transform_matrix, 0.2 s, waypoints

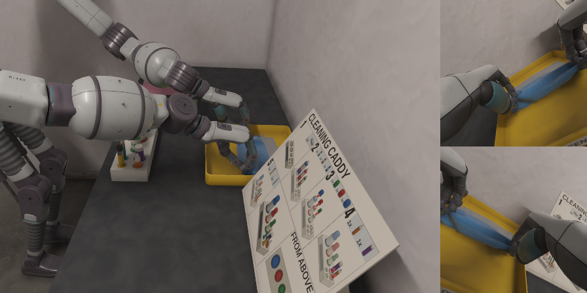R 843 -384 51, 35 1 -94, 94 -1 35, 0, tips 22 52 151, 28 70 154, 6 57 150. L 842 -184 51, 35 -1 -94, -94 1 -35, 0, tips 23 -58 151, 29 -77 153, 6 -66 154. Base. Camera 716 -1167 611, 6 84 -54, 100 -4 6
right matrix: 0.010 0.937 0.350 0.843 1.000 -0.015 0.009 -0.384 0.014 0.350 -0.937 0.051; gripper: 0.000; thumb: 0.022 0.052 0.151; index: 0.028 0.070 0.154; middle: 0.006 0.057 0.150
left matrix: -0.009 -0.938 0.346 0.842 -1.000 0.007 -0.006 -0.184 0.003 -0.346 -0.938 0.051; gripper: 0.000; thumb: 0.023 -0.058 0.151; index: 0.029 -0.077 0.153; middle: 0.006 -0.066 0.154
base: 0.000 0.000 0.000

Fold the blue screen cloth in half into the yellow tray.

right matrix: 0.010 0.937 0.350 0.830 1.000 -0.014 0.009 -0.384 0.014 0.350 -0.937 0.043; thumb: 0.025 0.076 0.141; index: 0.029 0.052 0.147; middle: 0.007 0.056 0.149
left matrix: -0.009 -0.939 0.345 0.828 -1.000 0.008 -0.004 -0.184 0.002 -0.345 -0.939 0.044; thumb: 0.026 -0.082 0.139; index: 0.029 -0.064 0.149; middle: 0.007 -0.057 0.149
